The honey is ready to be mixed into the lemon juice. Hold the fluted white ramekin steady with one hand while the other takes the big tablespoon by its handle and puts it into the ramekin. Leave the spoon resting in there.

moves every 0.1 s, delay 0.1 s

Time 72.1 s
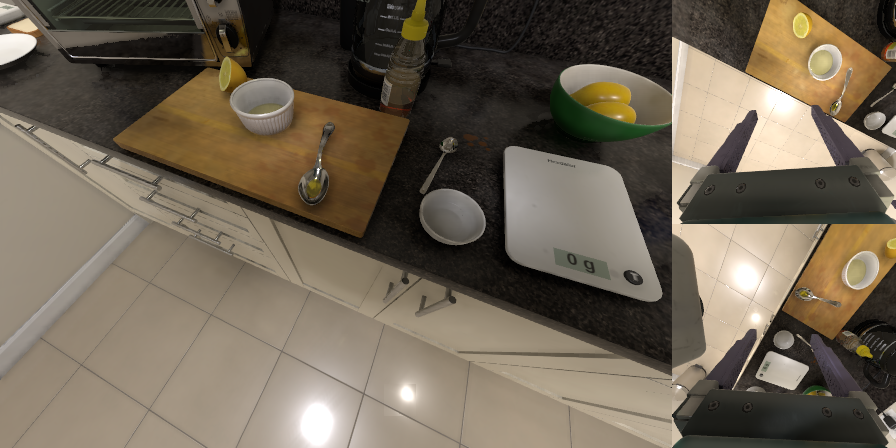C561 R511498281495600504494495600080e559458254 L441499321501600501598499519080e410458278 E523561

hold
E500490
E500465
E500432
E500403
E500389
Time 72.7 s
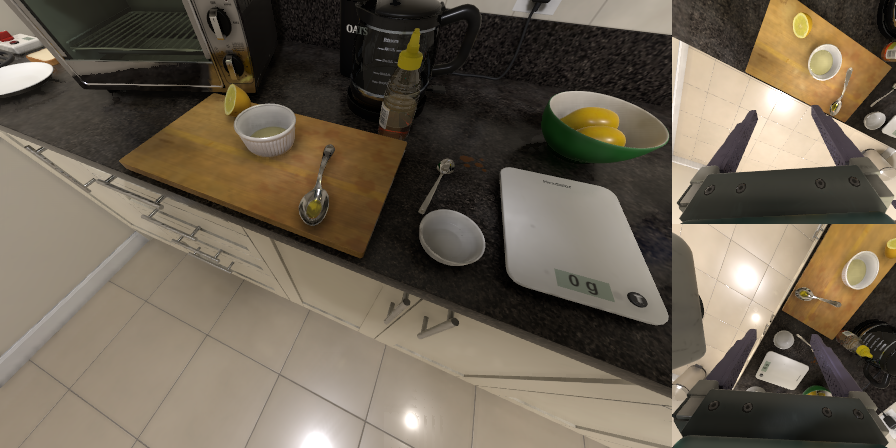C557 R506499279495600505496495600080e555459251 L438500321501600501599499517080e406459278 E523554

E500395
E500422
hold
hold
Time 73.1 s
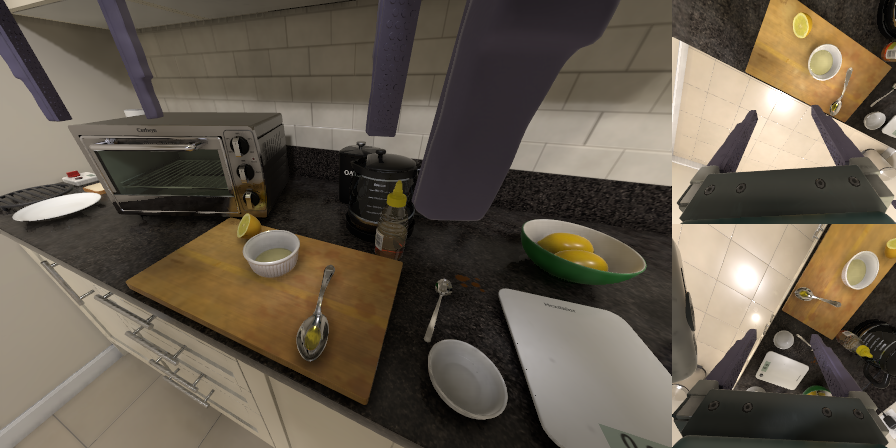C532 R508508276495600505496495600080e557468248 L440509317501600501599499517080e408469275 E523530

hold
hold
hold
hold
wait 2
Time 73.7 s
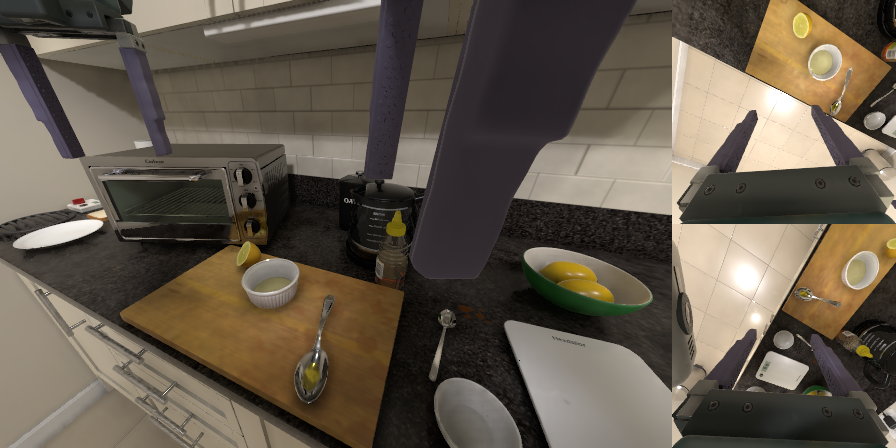C526 R509512275495600505496495600080e557471247 L440512316501600501599499517080e409472274 E523526

Le500504500
Le502508503
hold
R500500500500500500460 L500500500500500500460e502508503
R501501504501503502460 L508505503502501500460
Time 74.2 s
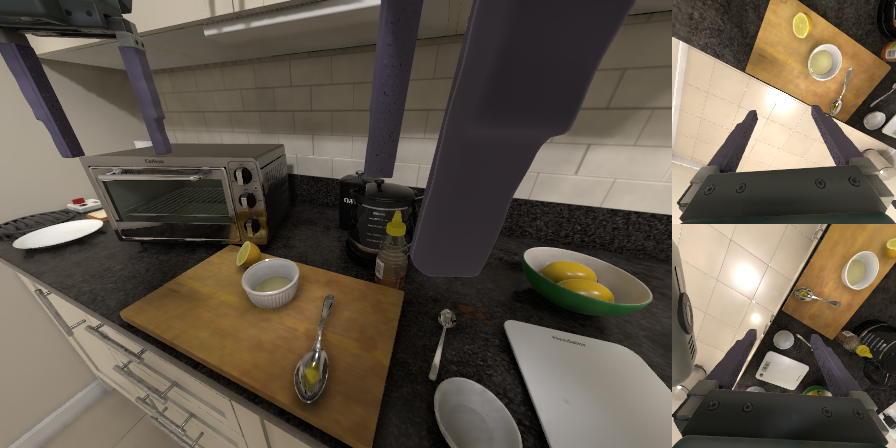C526 R509511275495600505496495600080e557471247 L440512316501600501599499517080e409474274 E523526

R502501508502507504460 L519511505504503500460
R504501516504513507500e512501496 L537515506507506500500
R506502522506518510460e517499494 L551517504510508501500
R507502526507521512464e520502492 L561514497512510500500
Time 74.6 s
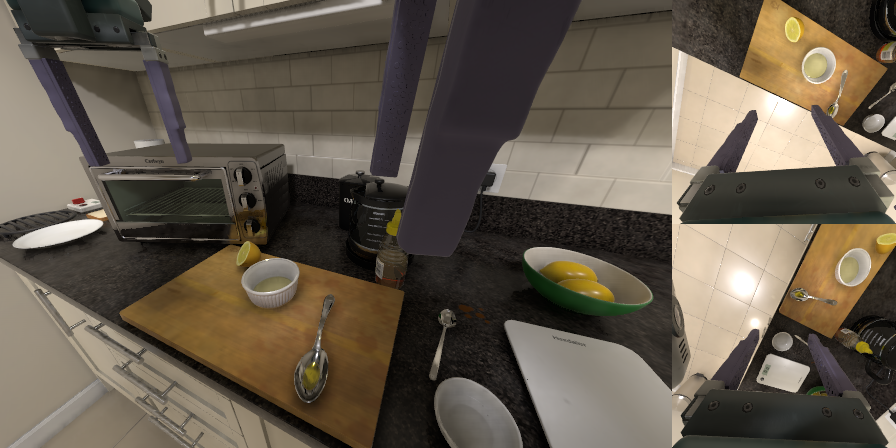C526 R509512277492599507502493600072e559472246 L445515318501600504599499514080e412476276 E523526

R507502527508522513500 L564509490513510500460e526512515
R507502527508522513500 L563503485512510499500
R508501528508522513500 L565501483512510499500e535503516
R508501527508522513500 L558501484511509500500e535492514
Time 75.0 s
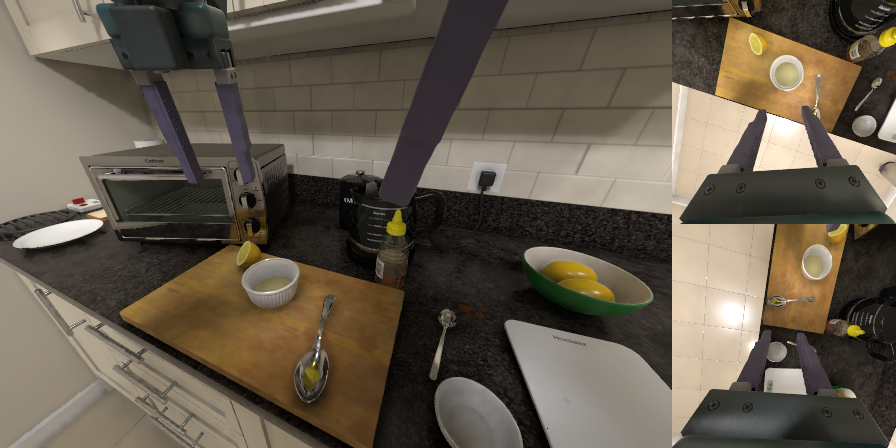C526 R512512289478595522535486593033e566474243 L471519315501598522600499500047e422480283 E523526

R508501527508522513500 L552501485510508500500e534488512
R508501528508522513500 L540501489508506500500
R508501528507522513500 L528500492505504499500
R509500528507522512500 L515499496503502499500
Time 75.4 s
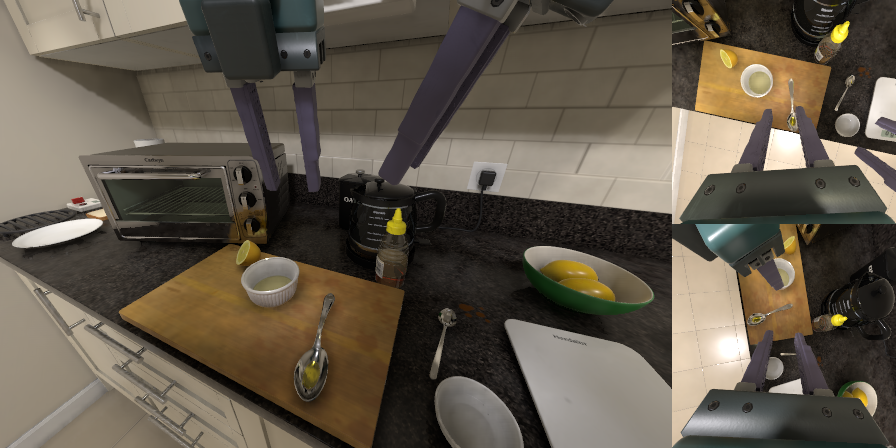C526 R515513299471587539563487576032e571479240 L492520309504594535599500489034e435477287 E523526

R510501527508522512500 L506500498
R510500528508522513500 L502501500500501500500
R509501527508522513500 L500501500
R510501526507520512500 L500500500
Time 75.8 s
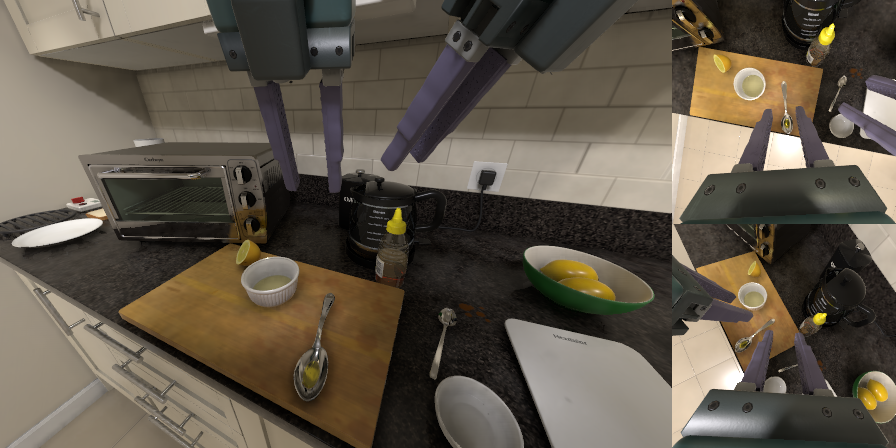C526 R519512310471578556584493553032e573483239 L496519308505593537599500487034e438476288 E523526

R509501522506518510500
R507500518505514508500
R504500512504510505500
R502500506502506503500
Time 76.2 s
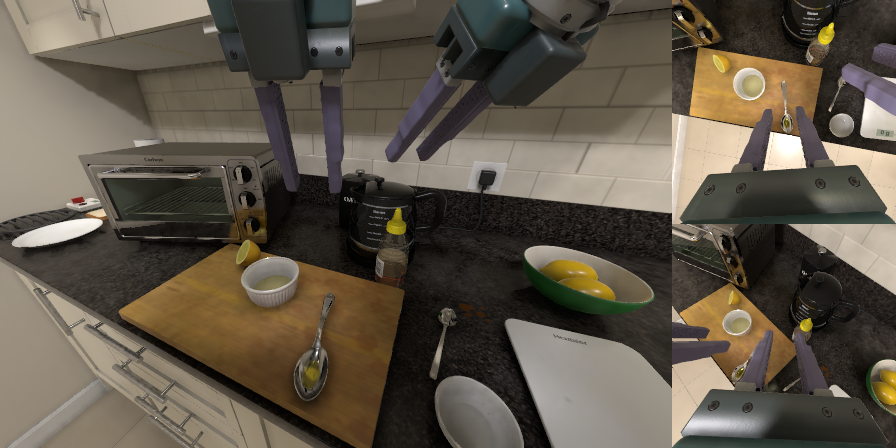C526 R522513319476569568595503531032e572487239 L496519308505593537599500486034e438476288 E523526

R501500502
hold
hold
L500501500
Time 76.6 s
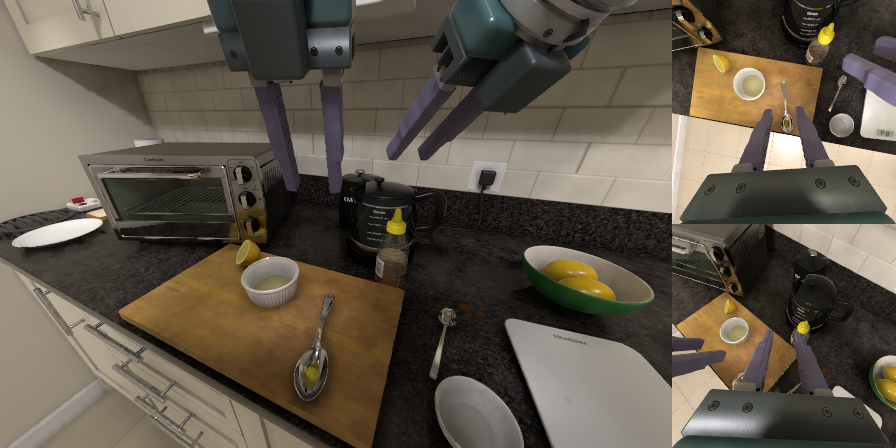C526 R523513321478567571597505525032e572488239 L496519308505593537599500486034e438476288 E523526

R500504500e500504500 L500504500e500504500
R500510500e500510500 L500510500e500510500
R500517500e500517500 L500517500e500517500
R500522500e500522500 L500523500e500522500
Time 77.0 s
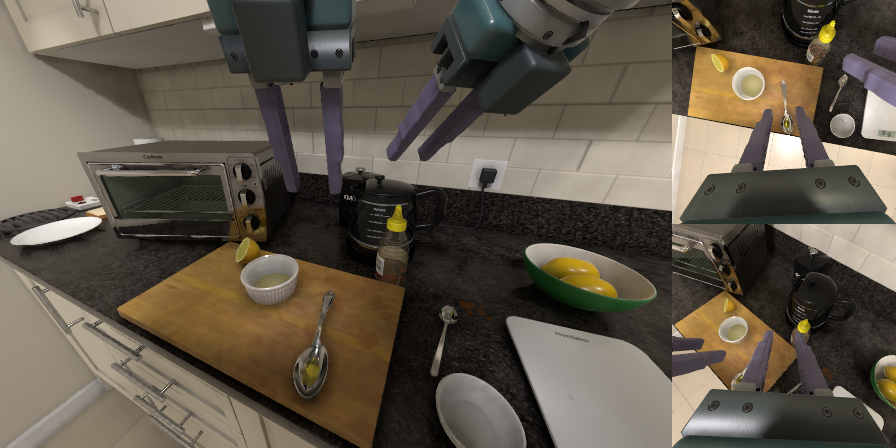C526 R523513321478567571597505526032e571488239 L495520309505593537599500486034e438476289 E523526

R500527500e500526499 L500527500e499526500
R500528500e500526499 L499528500e499525500
R500525500e501524499 L500524500e499523500
R500523500e501523500 L500523500e500523500
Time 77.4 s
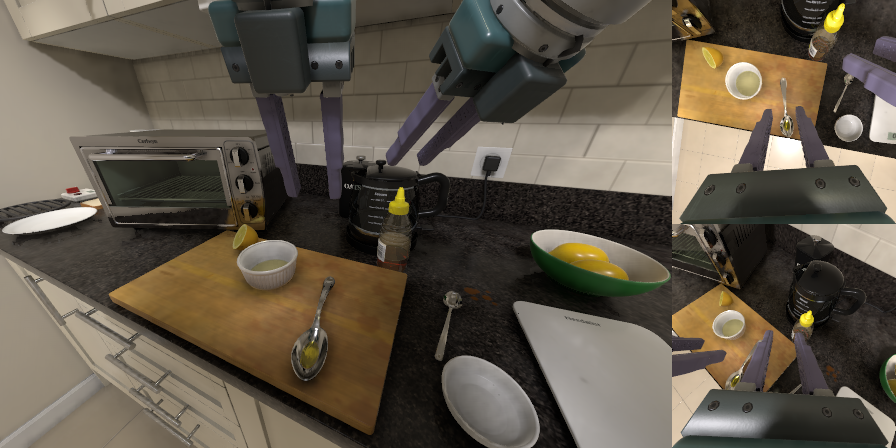C526 R521510318478567571597505525032e569483235 L493516305505593537599500486034e436471285 E523526

R500524500e500524500 L500524500e500525500
R500523500e500523500 L500523500e500524500
R500523500e500524500 L500523500e500523500
R500523500e500524500 L500524500e500523500
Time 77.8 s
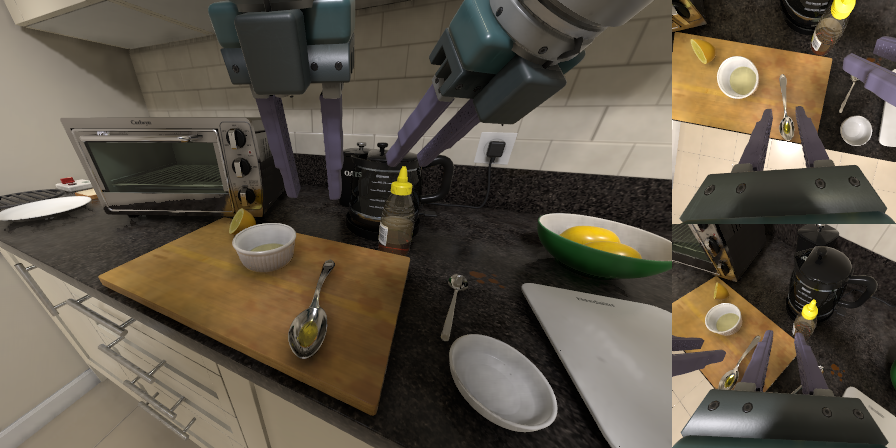C526 R520514322478567571596505526032e569487240 L492520310505593537599500487034e435475289 E523526

R500524500e500524500 L500525500e500524500
R500524500e500523500 L500524500e500524500
R500523500e500523500 L500522500e500523500
R500522500e500523500 L500522500e500523500
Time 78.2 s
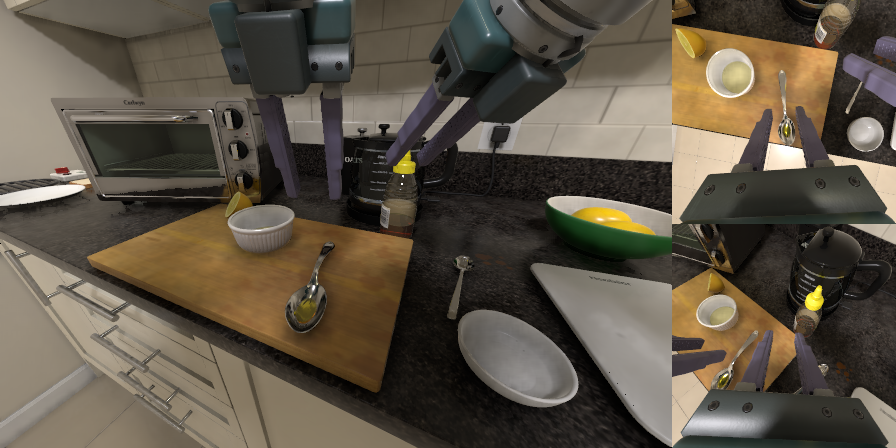C526 R521514321478567571597505525032e569487239 L493520309505593537599500486034e436475289 E523526

R500523500e500523500 L500523499e500523500
R500522500e500523500 L500523500e500523500
R500520500e500521500 L500520500e500522500
R500514500e500517501 L500514500e501517500
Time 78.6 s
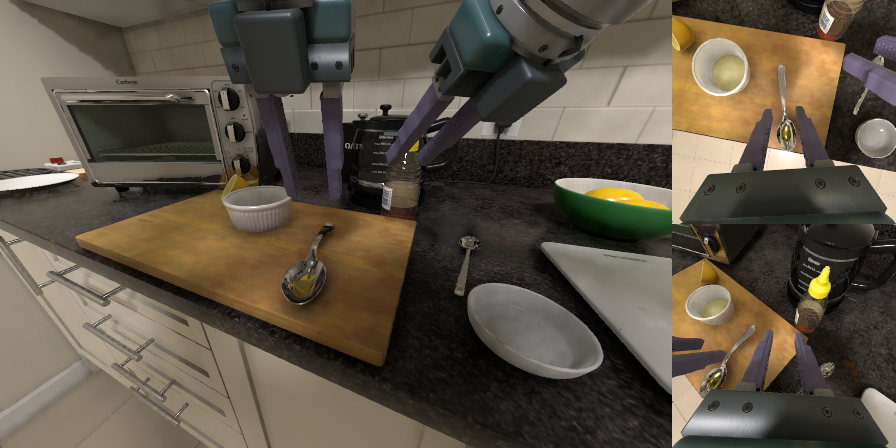C526 R518514320478567571597505525032e566488238 L490521308505593537599500486034e433476288 E523526

L500507500
R500502500
hold
hold
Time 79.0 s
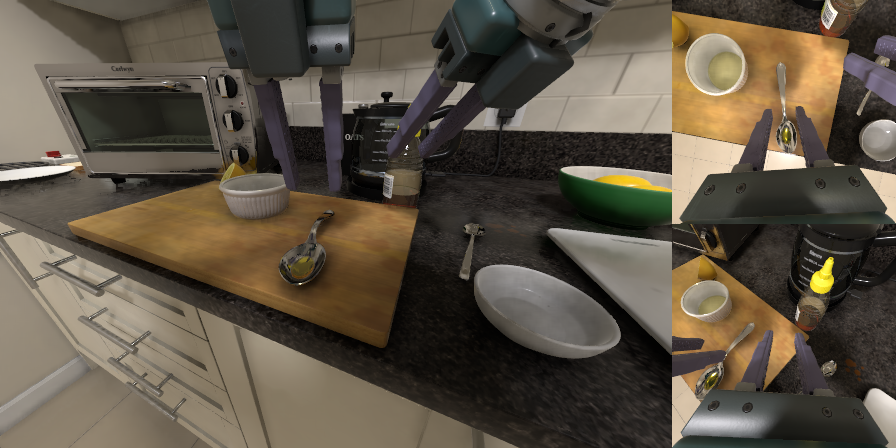C526 R524509320479567571597505524032e571485237 L496516308506593537599500485034e438473288 E523526

hold
hold
L500511503500500500488
L500523506
L500532508
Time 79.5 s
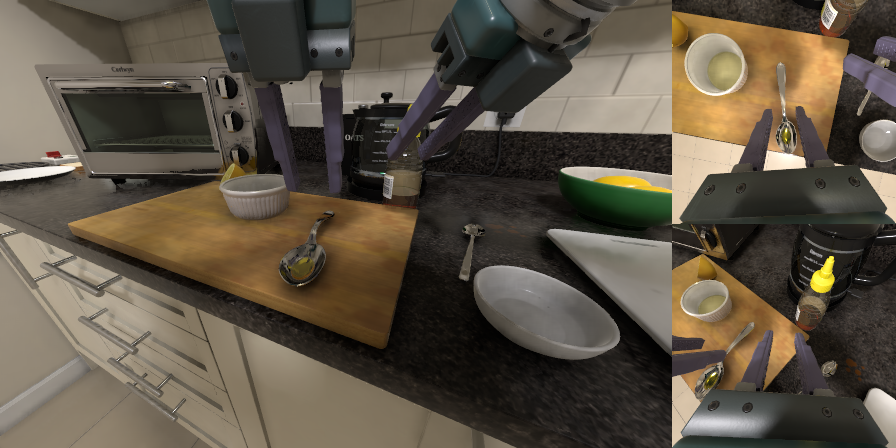C526 R523510320479567571597505524032e571486237 L496517308506593537599500485034e438474288 E523526

L500532508501500500500
L500527507
L501520505
L501510503
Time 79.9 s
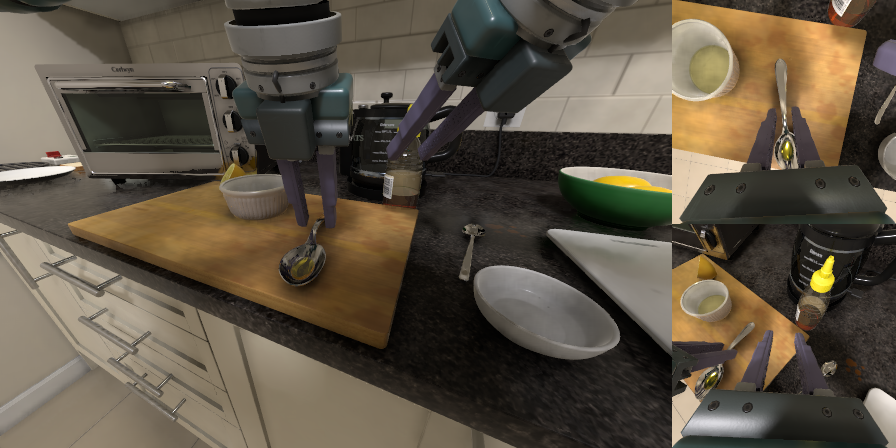C526 R524510320479567571597505524032e571486237 L496530311505593537599500485022e438480288 E523526

hold
hold
L500500500500500500478
hold
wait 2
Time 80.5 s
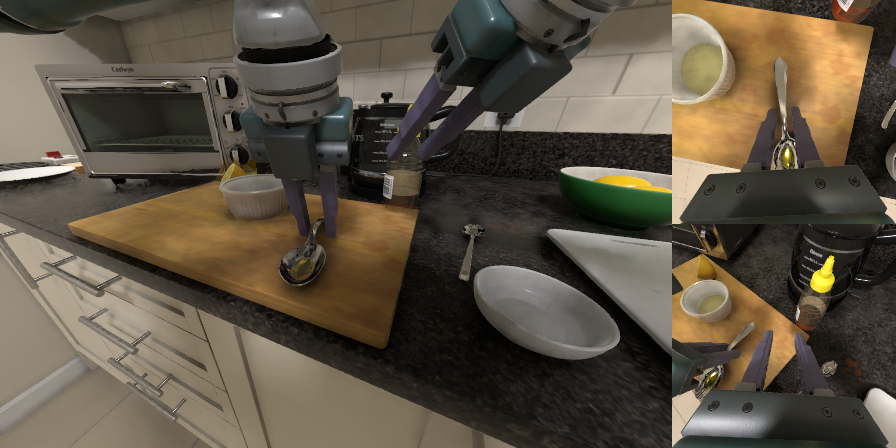C526 R524510320479567571597505524032e571486237 L496532312505593537599500485022e438481288 E523526

hold
hold
hold
hold
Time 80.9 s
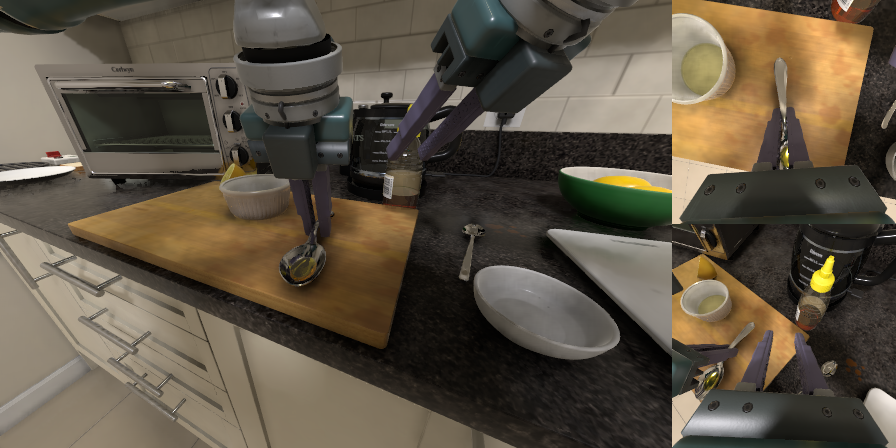C526 R524510320479567571597505524032e571486237 L496532312505593537599500485007e438481288 E523526

hold
hold
hold
hold
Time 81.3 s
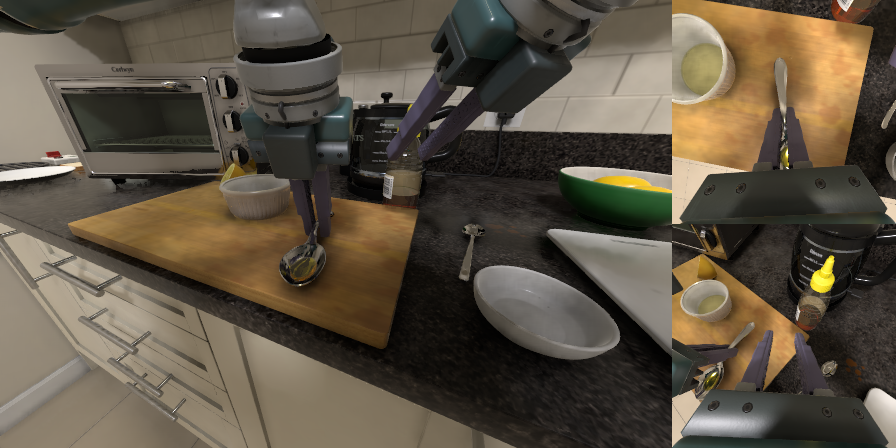C526 R524510320479567571597505524032e571486237 L496532312505593537599500485007e438481288 E523526

hold
L497490505500499500500
L493479510500498500500
L489466517500497500500
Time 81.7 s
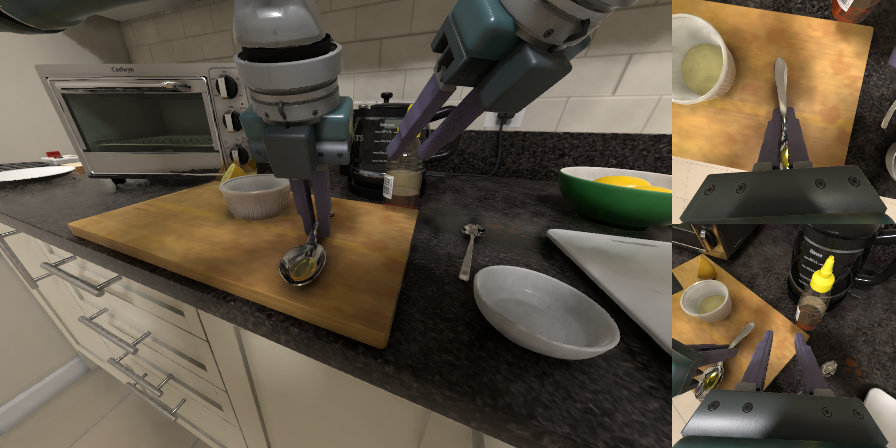C526 R524510320479567571597505524032e571486237 L496531312505593537599500485007e437481288 E523526

L486461521500496500500
L482461527500495500500
L478466532500494500500
L475476537500493501500
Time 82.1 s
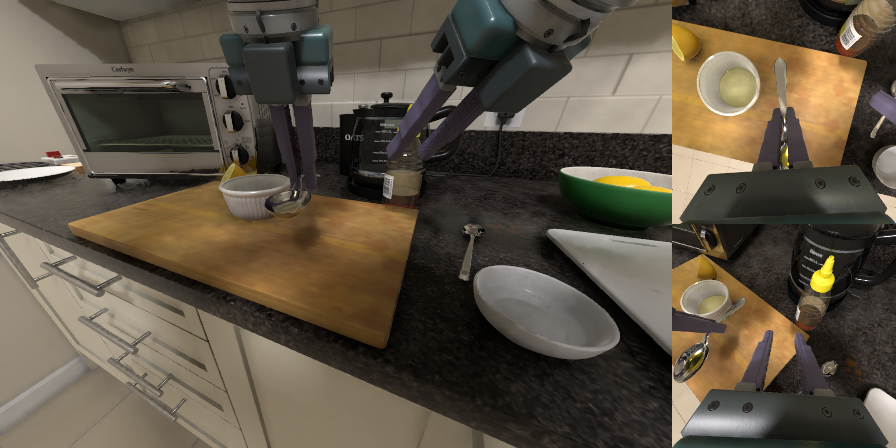C526 R524510320479567571597505524032e571486237 L492519319504593537599500489007e435474288 E523526

R498500501501499500500 L472485542500492500500
R488501505503498502500 L470493545500492500500
R475502509506497505500 L469498546501492500500
R459503515509495508500 L472501541501492501500
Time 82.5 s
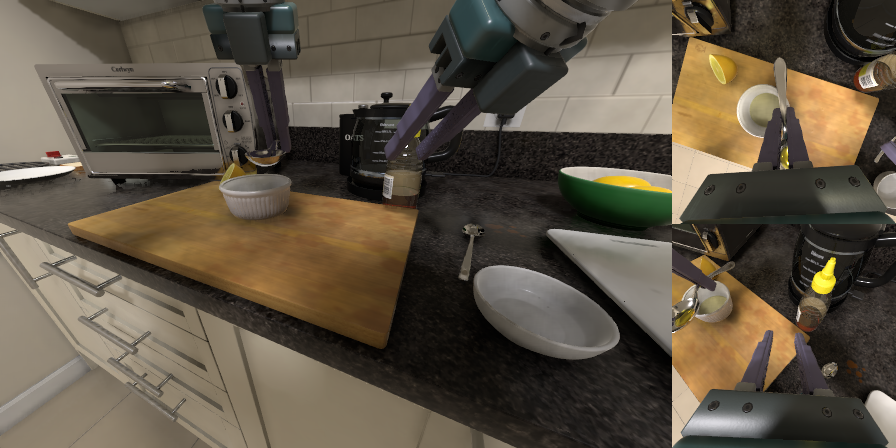C526 R522510321478566572597505526032e570486237 L481510336500593536600499500007e434470288 E523526

R448503519511493510500 L476502535501493501500
R441503521513492511500 L482501527501495501500
R441503521513492511500 L487501520501496500500
R447505520512493510500 L493501511
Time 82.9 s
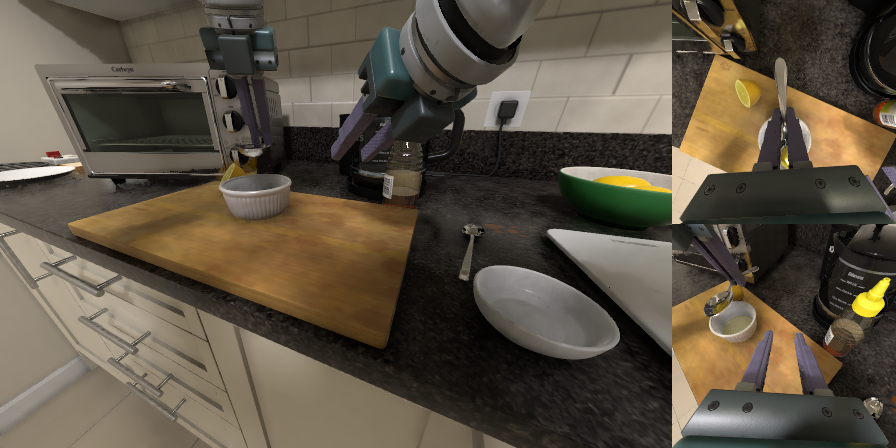C526 R504511328464552577593512534032e561492241 L471510350496593536600500510007e438469288 E523526

R458507519509495508500
R472509516506497505500
R483509512
R493507507
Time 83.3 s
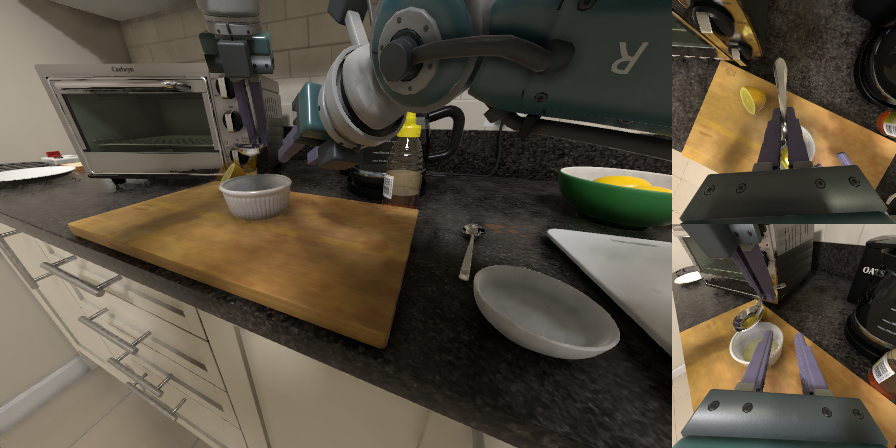C526 R487514335454538580589517543032e548496243 L469511353496593537599500512007e439469288 E523526

R498503503501500500500
hold
hold
R498506504499500500492
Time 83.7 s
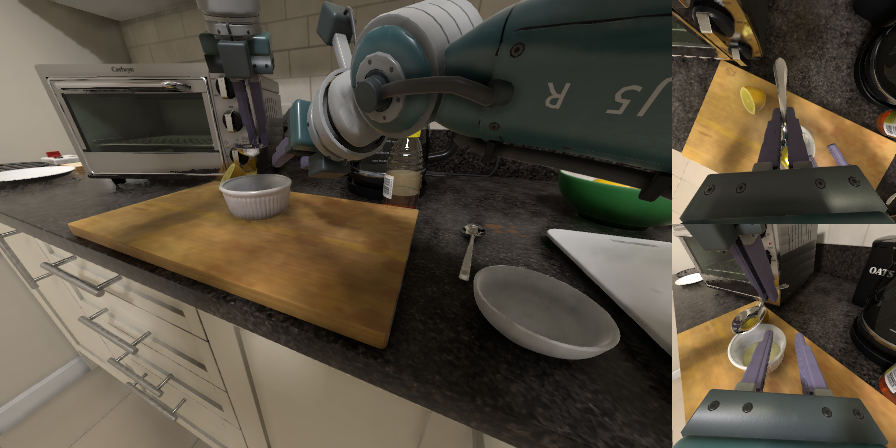C526 R485516337453536581588517544032e545497244 L469511353496593537599500512007e439469288 E523526

R495513507
R493516509
R492516509
R493514507
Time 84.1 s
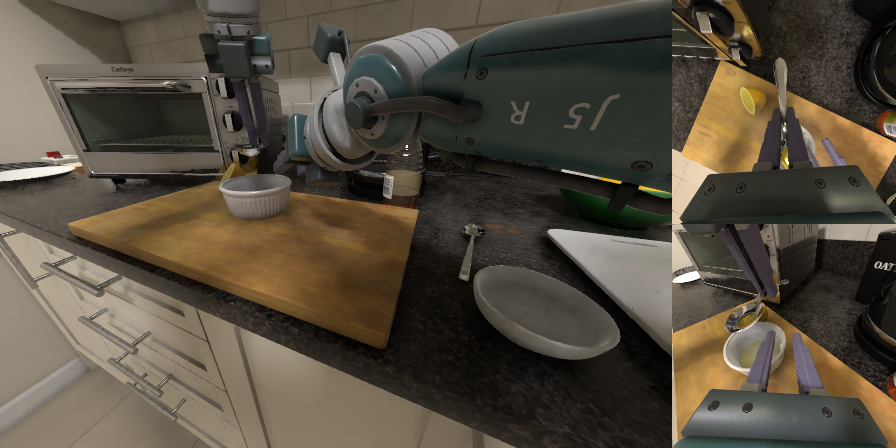C526 R483519339453537580588517544024e541496244 L469511353496593537599500512007e439469288 E523526

R495510506
R498506503
hold
hold
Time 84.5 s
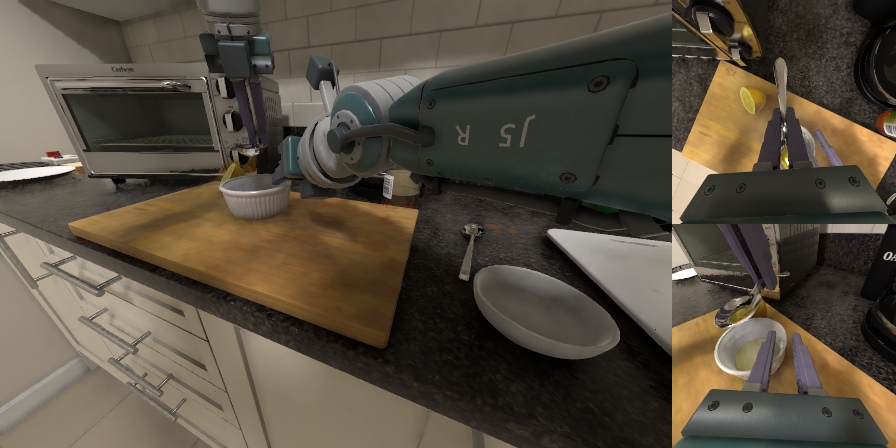C526 R481523342453537580588517544024e535494245 L469511353496593537599500512007e439469288 E523526

R500500500500500500483
hold
hold
hold
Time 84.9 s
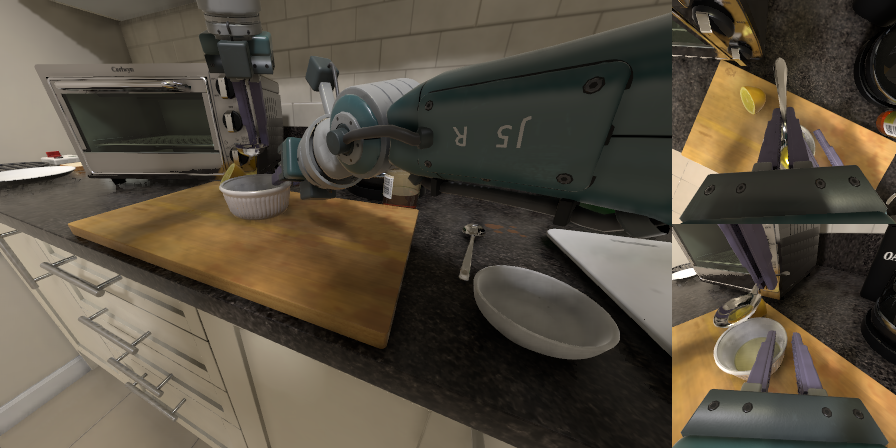C526 R481524342453537580588517544024e535494245 L469511353496593537599500512007e439469288 E523526

hold
hold
R501500500500500500497
hold
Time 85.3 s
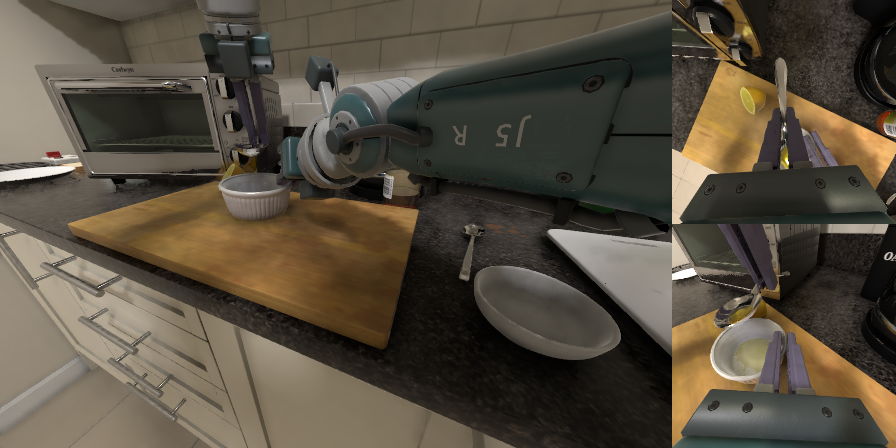C526 R481524342453537580588517544007e535494245 L469511353496593537599500512007e439469288 E523526

hold
hold
hold
hold
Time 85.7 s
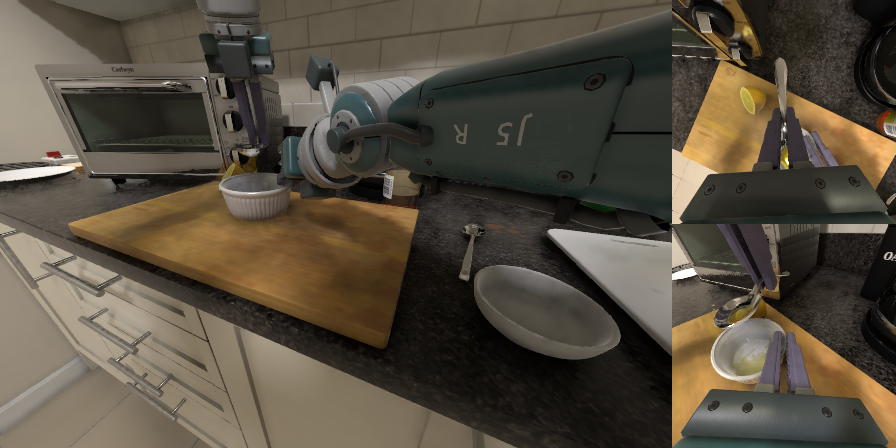C526 R481524342453537580588517544007e535494245 L469511353496593537599500512007e439469288 E523526

hold
hold
hold
hold
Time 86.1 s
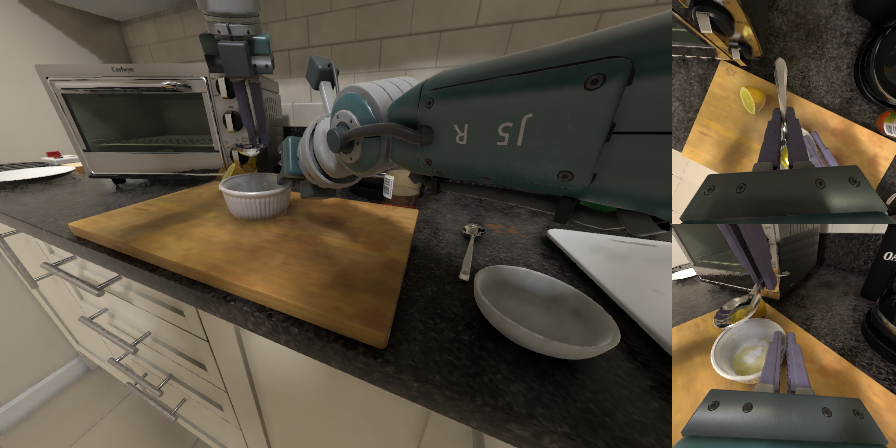C526 R481524342453537580588517544007e535494245 L469511353496593537599500512007e439469288 E523526

hold
hold
hold
hold
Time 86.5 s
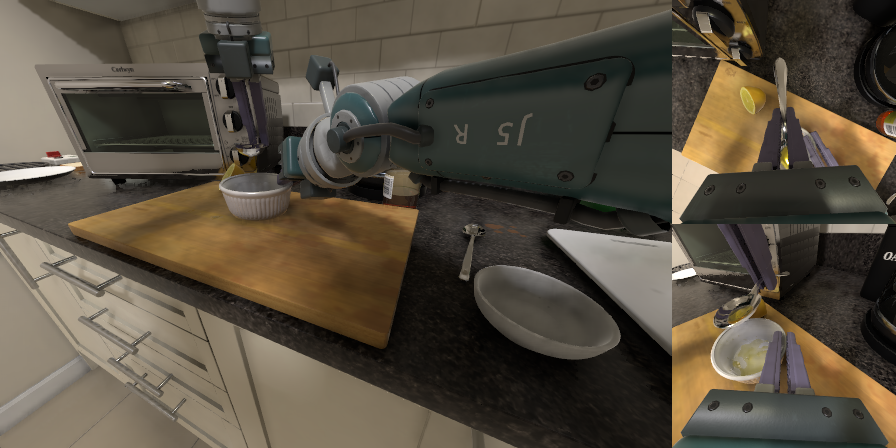C526 R481524342453537580588517544007e535494245 L469511353496593537599500512007e439469288 E523526

hold
hold
hold
hold
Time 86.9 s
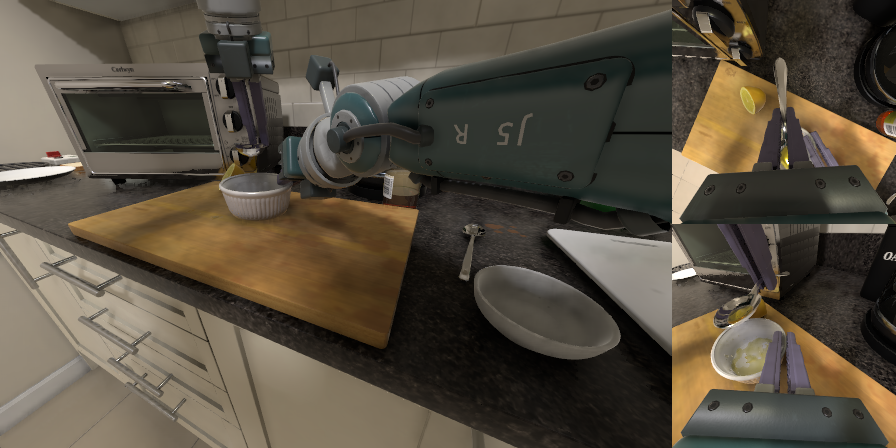C526 R481524342453537580588517544007e535494245 L469511353496593537599500512007e439469288 E523526

hold
hold
hold
hold
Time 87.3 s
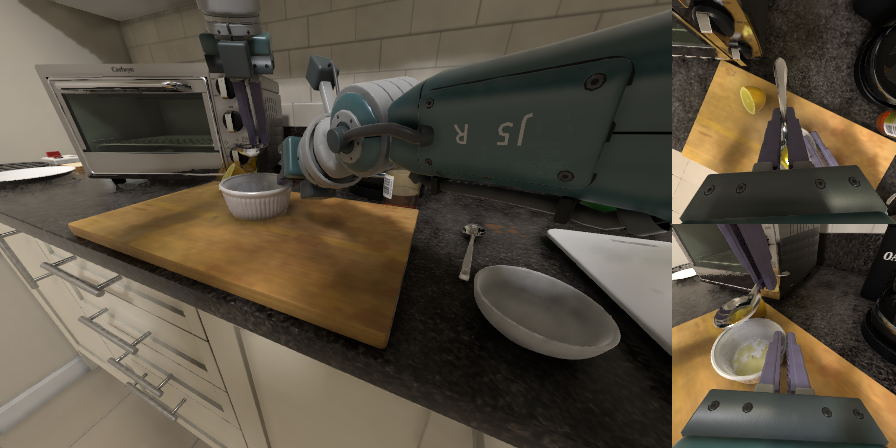C526 R481524342453537580588517544007e535494245 L469511353496593537599500512007e439469288 E523526

hold
hold
hold
hold
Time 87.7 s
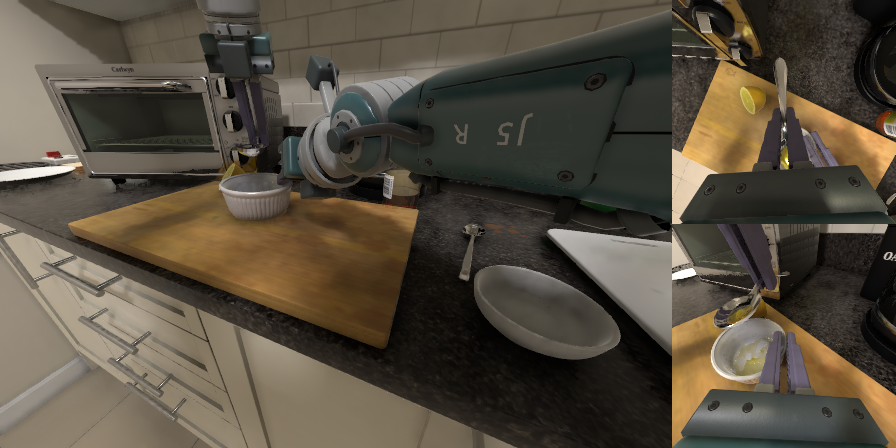C526 R481524342453537580588517544007e535494245 L469511353496593537599500512007e439469288 E523526

hold
hold
hold
hold
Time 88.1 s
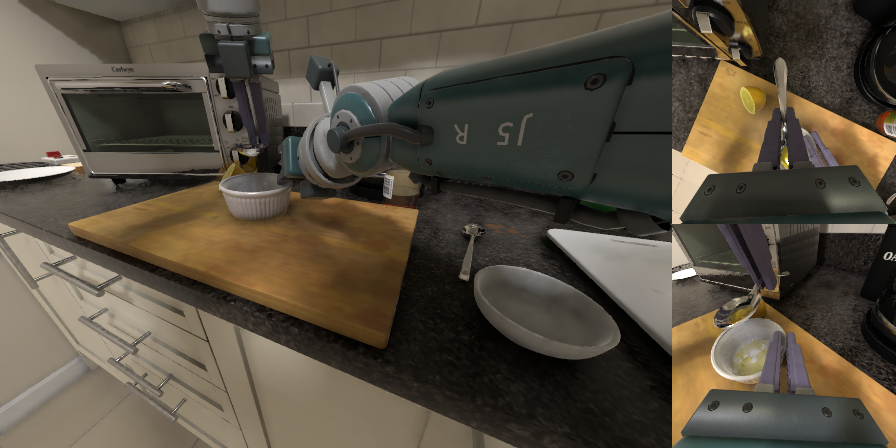C526 R481524342453537580588517544007e535494245 L469511353496593537599500512007e439469288 E523526

hold
hold
hold
hold
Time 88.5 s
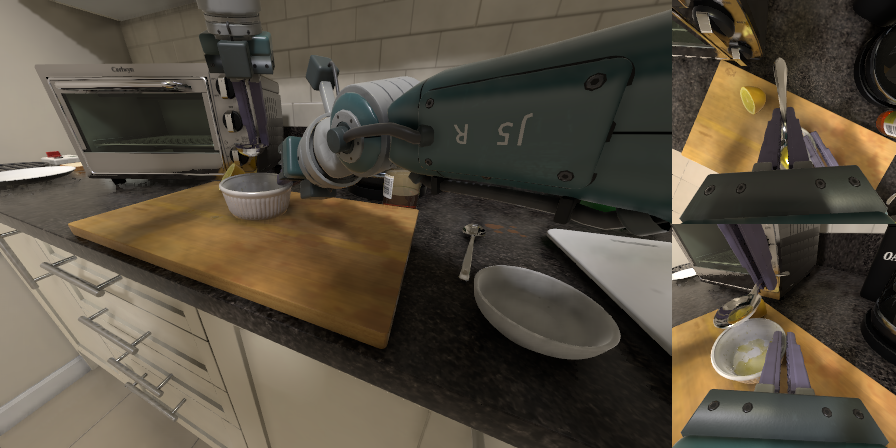C526 R481524342453537580588517544007e535494245 L469511353496593537599500512007e439469288 E523526

hold
hold
hold
hold
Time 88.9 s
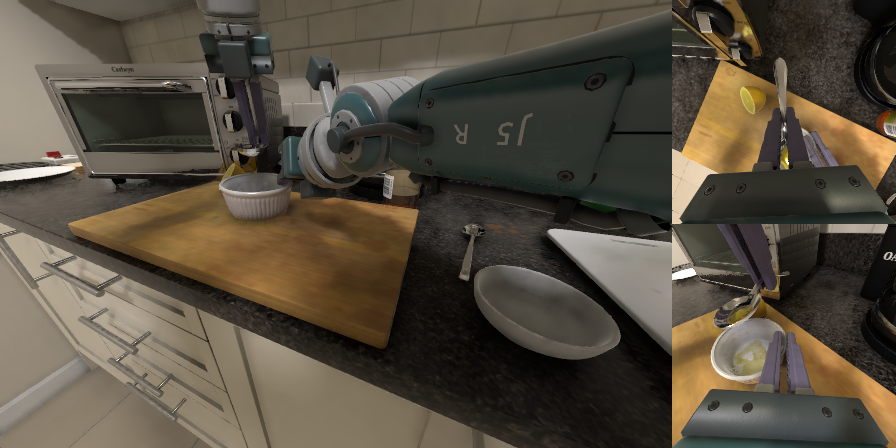C526 R481524342453537580588517544007e535494245 L469511353496593537599500512007e439469288 E523526

hold
hold
hold
hold
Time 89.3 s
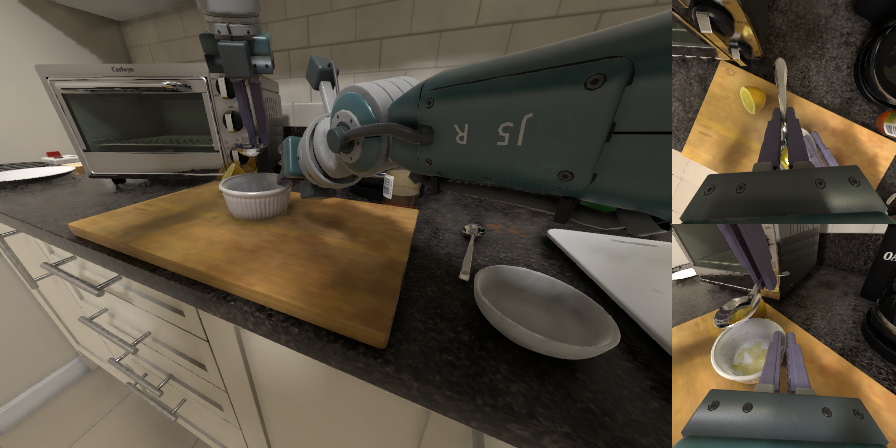C526 R481524342453537580588517544007e535494245 L469511353496593537599500512007e439469288 E523526

hold
hold
hold
hold
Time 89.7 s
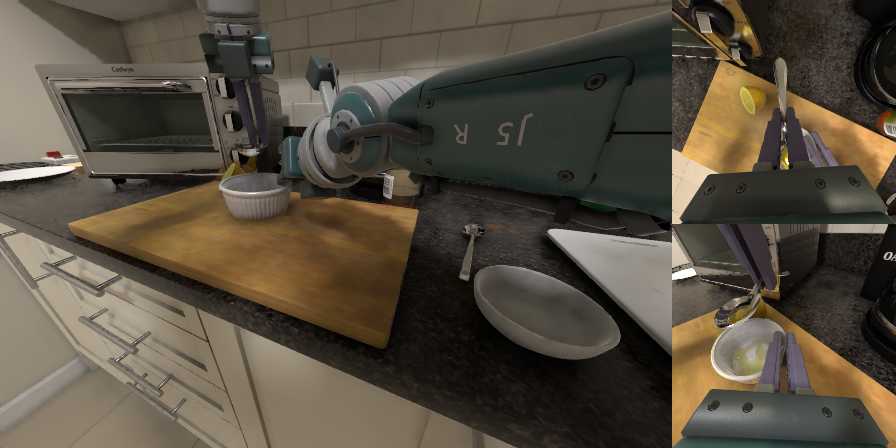C526 R481524342453537580588517544007e535494245 L469511353496593537599500512007e439469288 E523526

hold
hold
hold
hold
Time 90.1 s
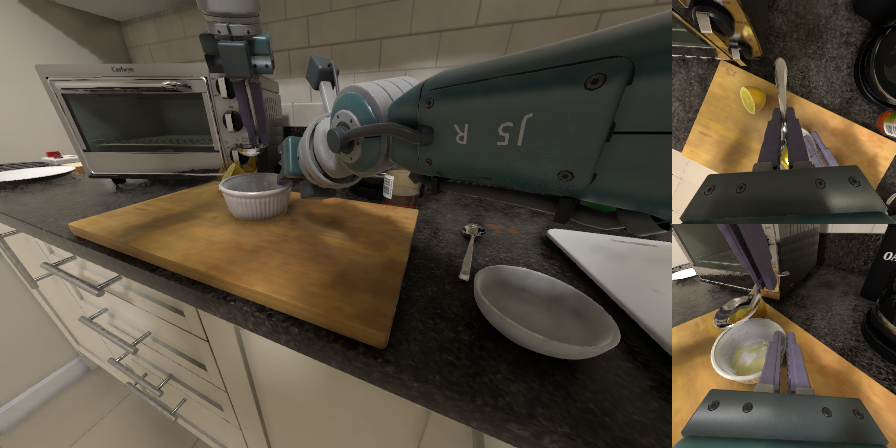C526 R481524342453537580588517544007e535494245 L469511353496593537599500512007e439469288 E523526

hold
hold
hold
hold
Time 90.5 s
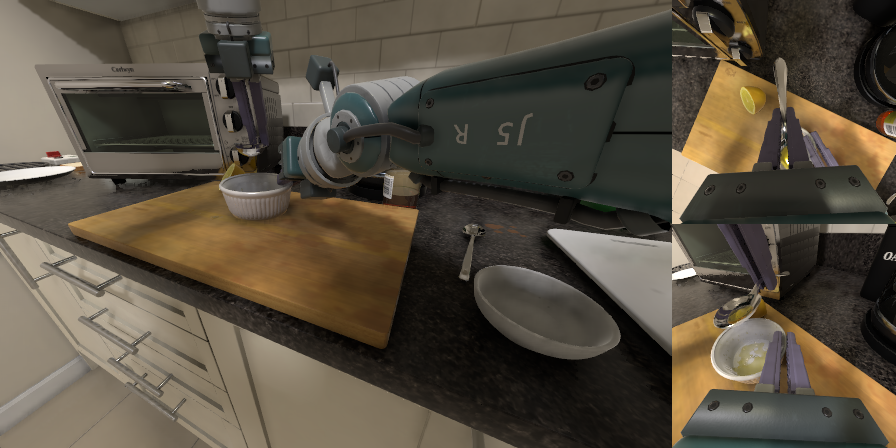C526 R481524342453537580588517544007e535494245 L469511353496593537599500512007e439469288 E523526

hold
hold
hold
hold
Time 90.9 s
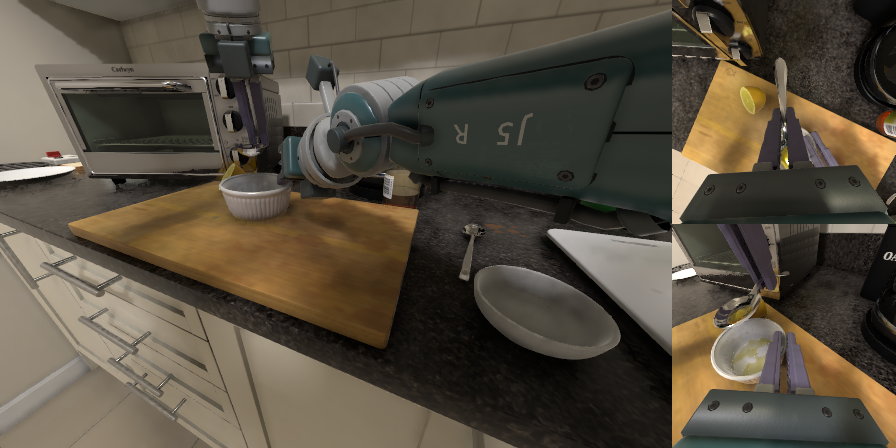C526 R481524342453537580588517544007e535494245 L469511353496593537599500512007e439469288 E523526

hold
hold
hold
hold
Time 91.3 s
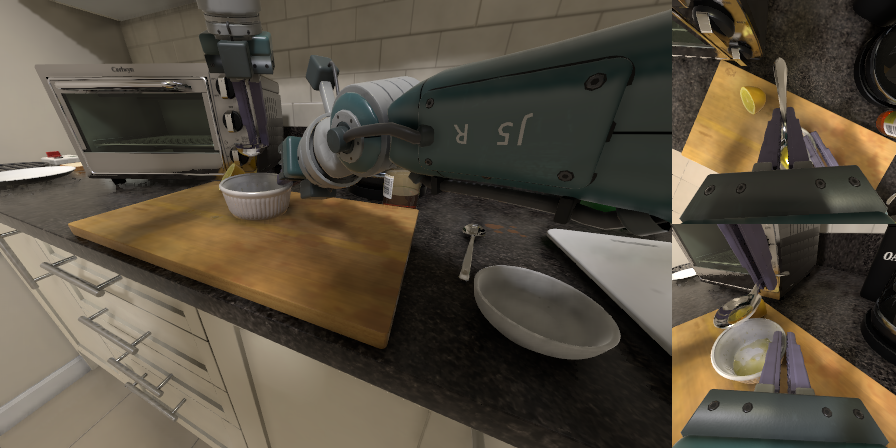C526 R481524342453537580588517544007e535494245 L469511353496593537599500512007e439469288 E523526

hold
hold
hold
hold
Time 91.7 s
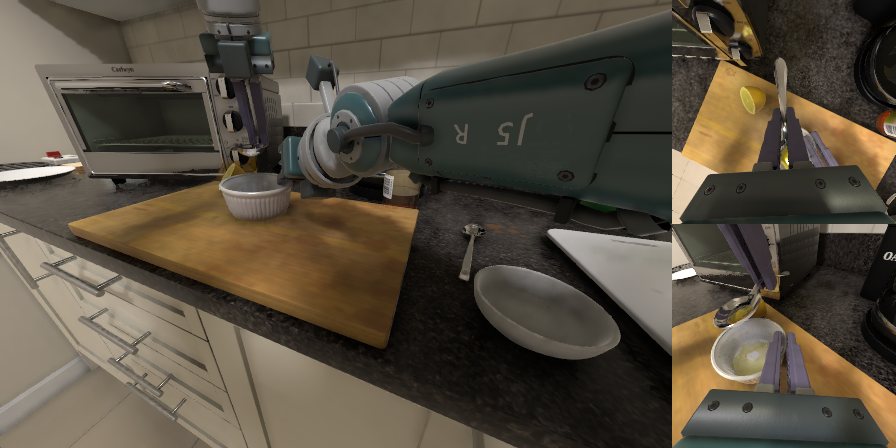C526 R481524342453537580588517544007e535494245 L469511353496593537599500512007e439469288 E523526

hold
L500503501504500501500
L500507500508500502500
L499513499513500502500
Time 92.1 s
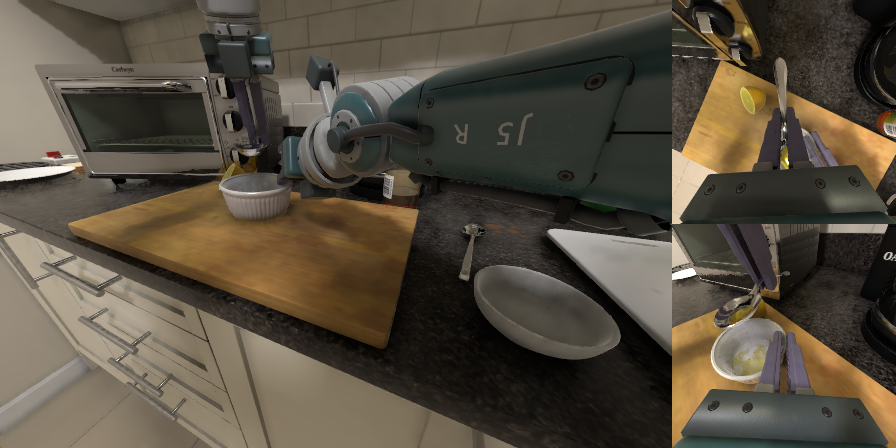C526 R481524342453537580588517544007e535494245 L469511353496592538599500512007e438470288 E523526

L499515498517501502500
L499516497518501502500
L501514496518501502500
L502512496515500501500
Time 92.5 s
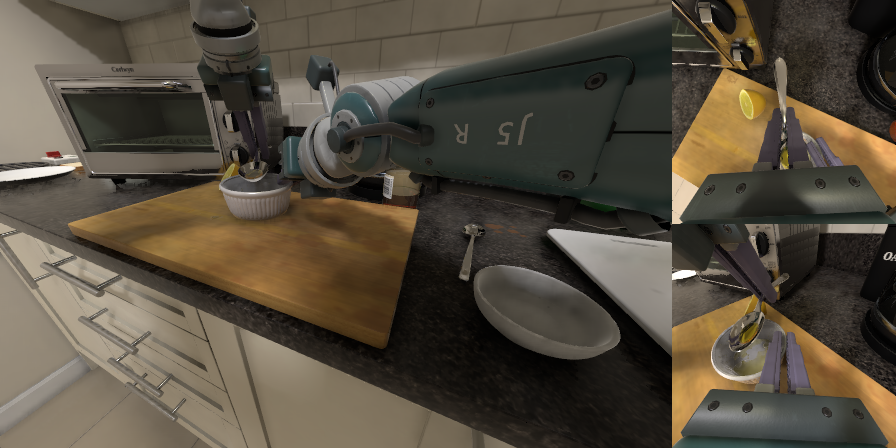C526 R481524342453537580588517544007e535494245 L469516353493582557599501511007e429475286 E523526

L502510496511500501500
L501510498506500501500
L500510499503500501517
hold
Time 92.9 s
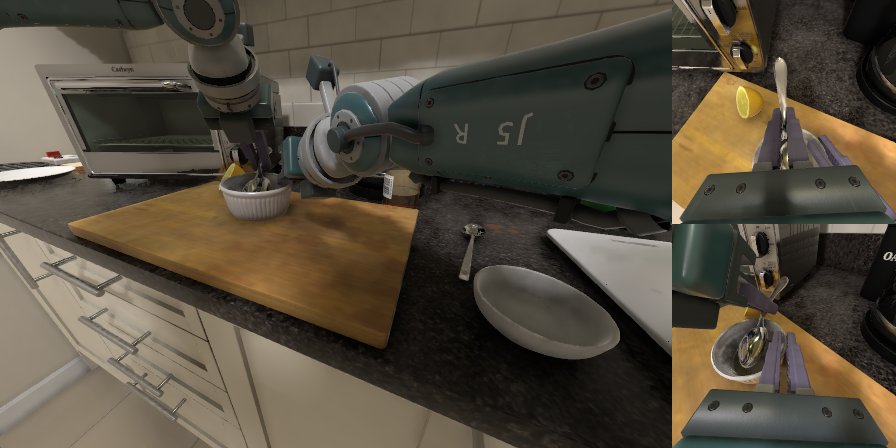C526 R481524342453537580588517544007e535494245 L469520351492572569599500511007e425479284 E523526

hold
L500501500
hold
hold
